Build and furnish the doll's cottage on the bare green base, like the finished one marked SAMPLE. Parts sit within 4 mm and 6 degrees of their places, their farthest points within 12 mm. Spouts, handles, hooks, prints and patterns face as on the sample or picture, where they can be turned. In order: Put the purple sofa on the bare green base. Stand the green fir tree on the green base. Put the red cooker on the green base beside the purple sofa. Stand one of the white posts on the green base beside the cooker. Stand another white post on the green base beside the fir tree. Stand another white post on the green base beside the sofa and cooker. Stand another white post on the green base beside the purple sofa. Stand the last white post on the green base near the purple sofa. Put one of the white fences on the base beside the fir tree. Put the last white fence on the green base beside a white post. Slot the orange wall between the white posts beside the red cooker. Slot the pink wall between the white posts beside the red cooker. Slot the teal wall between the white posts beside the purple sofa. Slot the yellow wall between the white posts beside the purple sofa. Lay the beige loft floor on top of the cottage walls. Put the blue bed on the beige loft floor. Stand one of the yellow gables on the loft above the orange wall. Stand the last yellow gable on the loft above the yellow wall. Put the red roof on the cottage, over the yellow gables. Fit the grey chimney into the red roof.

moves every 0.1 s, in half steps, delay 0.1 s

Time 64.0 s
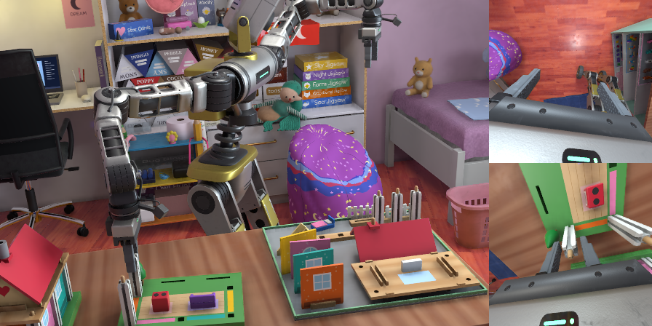C522 R427681546500600500506500400037e410603613 L602621775500600500465500406110e542573814

R509440505e495484512
R522430509e496476511
R554446525500498500500e496478511
R584474539
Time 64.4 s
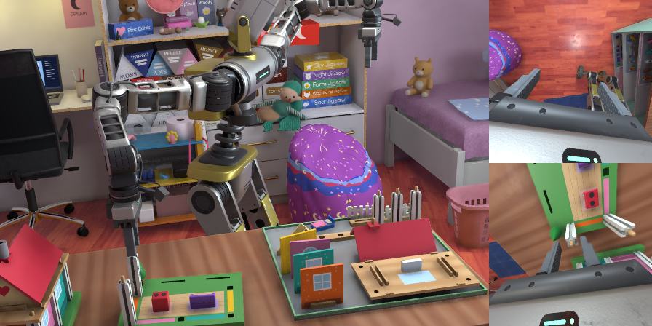C522 R431668548500600500506500400037e409599616 L602622775500600500465500406110e542573814

R597490544500498500500
R602496546502498499500
R602498546502498499500e511500481
R602500546502498499500
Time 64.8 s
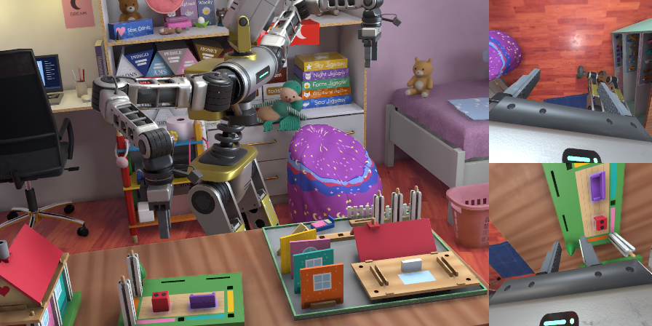C522 R453665558499600500508500400037e410597613 L602622775500600500465500406110e542573814

R602500546500496500500
R600498545
R600498545
R602498546502498499500e541518447
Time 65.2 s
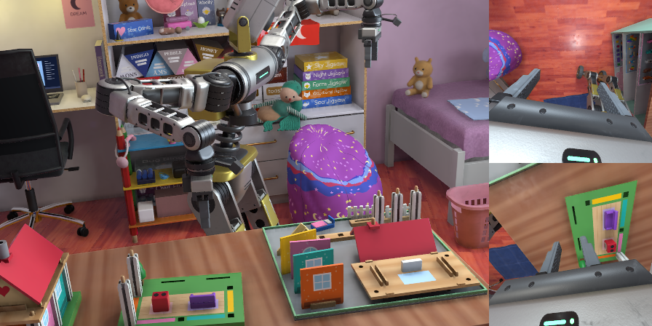C522 R475665567499600500509500400037e417597605 L602622775500600500465500406110e542573814

R602498546
R601498544499498498500
R600498545500498500500
R601498547502498499500
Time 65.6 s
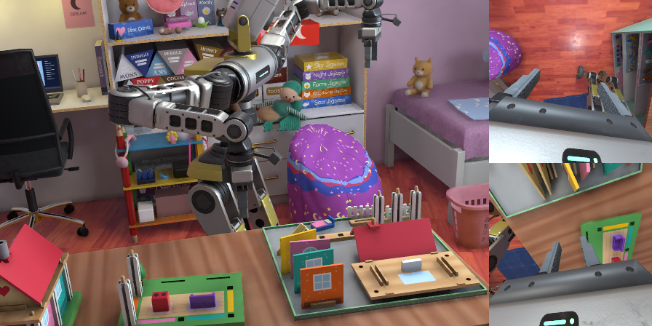C522 R497664577499600499511500401037e430601592 L602622775500600500465500406110e542573815

R602498546502498499500
R601498544500498500500
R600498545499498498500
R601498547499496498500
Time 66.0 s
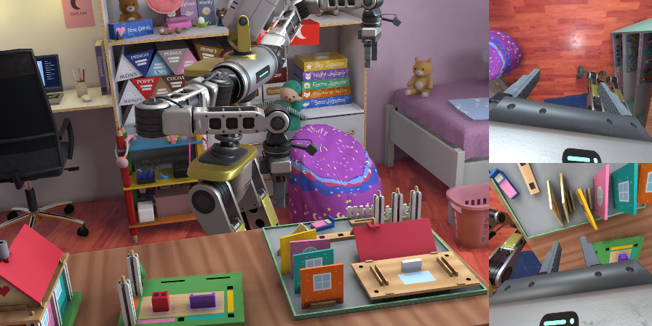C522 R519664587499600500513500401037e450607581 L602622775500600500465500406110e542573815

R602498546
R602498546500498500500
R601498547
R600498545500498500500
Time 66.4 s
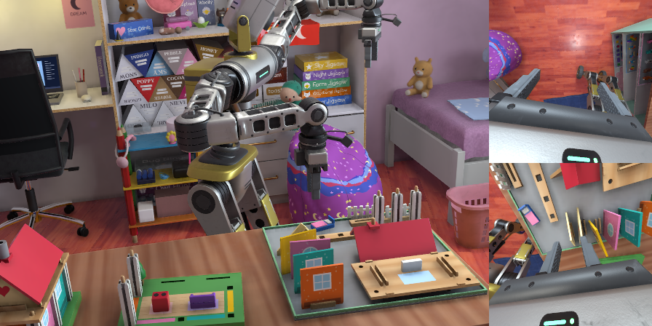C522 R539663596499600500514500401037e469613578 L602622775500600500465500406110e542573815

R601498544499496498500
R602498546e607506524
R598498546500498500500
R594498543500498500500
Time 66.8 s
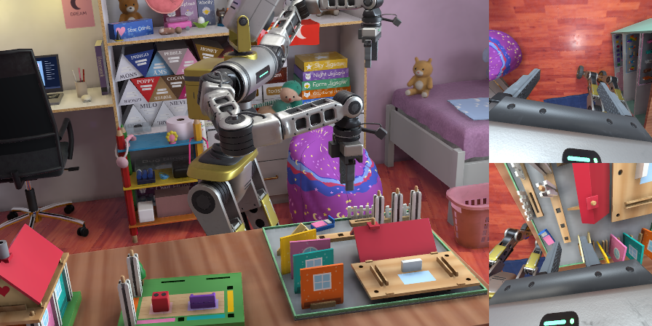C522 R561663606499600500516500401037e494616581 L602622775500600500465500406110e542573814

R580508537
R566516530501498497500
R543524519
R520528508
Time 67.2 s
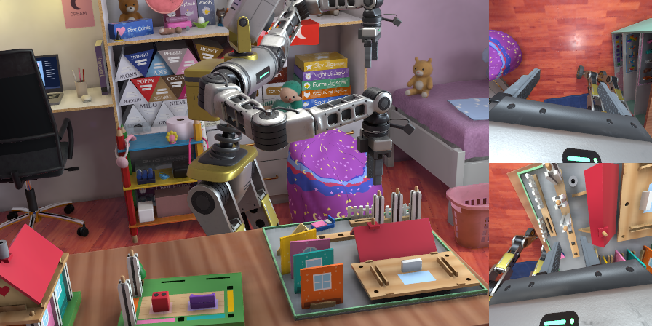C522 R579664614499600500517500402037e512617589 L602622775500600500465500406110e542573814

R507522501
R503512501
hold
hold
